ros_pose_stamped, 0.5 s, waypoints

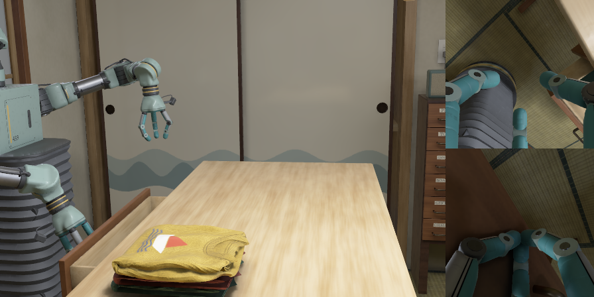R 495 -368 721, 47 0 -88, -45 86 -24, 0, tips 0 -7 146, 7 5 147, -5 5 146. L 507 222 949, 9 -1 -100, 98 -17 9, 52, tips 0 34 146, 29 -17 147, -29 -17 147. Base. Camera 1127 -1636 1290, -19 96 -20, 98 19 -3
right_pose: {position: {x: 0.4949, y: -0.3684, z: 0.7214}, orientation: {x: -0.254, y: 0.936, z: -0.064, w: 0.234}}
right_gripper: {position: 0.0000}
right_thumb: {thumb_x: 0.0000, thumb_y: -0.0067, thumb_z: 0.1460}
right_index: {index_x: 0.0073, index_y: 0.0047, index_z: 0.1465}
right_middle: {middle_x: -0.0054, middle_y: 0.0050, middle_z: 0.1459}
left_pose: {position: {x: 0.5074, y: 0.2222, z: 0.9486}, orientation: {x: 0.763, y: 0.645, z: 0.031, w: 0.031}}
left_gripper: {position: 0.0517}
left_thumb: {thumb_x: 0.0000, thumb_y: 0.0336, thumb_z: 0.1464}
left_index: {index_x: 0.0293, index_y: -0.0171, index_z: 0.1470}
left_middle: {middle_x: -0.0295, middle_y: -0.0168, middle_z: 0.1466}
base: {forward: 0.0000, left: 0.0000, turn_left: 0.000}

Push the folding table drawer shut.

right_pose: {position: {x: 0.5302, y: -0.3666, z: 0.7214}, orientation: {x: -0.249, y: 0.931, z: -0.068, w: 0.257}}
right_gripper: {position: 0.0287}
right_thumb: {thumb_x: 0.0000, thumb_y: 0.0171, thumb_z: 0.1308}
right_index: {index_x: -0.0221, index_y: -0.0126, index_z: 0.1213}
right_middle: {middle_x: 0.0209, middle_y: -0.0121, middle_z: 0.1231}
left_pose: {position: {x: 0.5074, y: 0.2222, z: 0.9486}, orientation: {x: 0.763, y: 0.645, z: 0.030, w: 0.031}}
left_gripper: {position: 0.0519}
left_thumb: {thumb_x: 0.0000, thumb_y: 0.0339, thumb_z: 0.1468}
left_index: {index_x: 0.0294, index_y: -0.0172, index_z: 0.1470}
left_middle: {middle_x: -0.0295, middle_y: -0.0174, middle_z: 0.1468}
base: {forward: 0.0005, left: 0.0001, turn_left: 0.000}
